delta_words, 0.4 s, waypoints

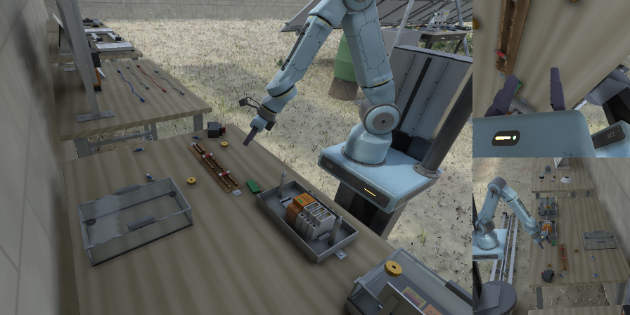R 74 438 784, -44 89 -7, 29 22 93, 56. Base. Camera 524, 3 56 83, 100 -5 0

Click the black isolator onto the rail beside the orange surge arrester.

R left 73 down 10 away 132 tipaway 10 ccw 15 tipleft 16 B500500500
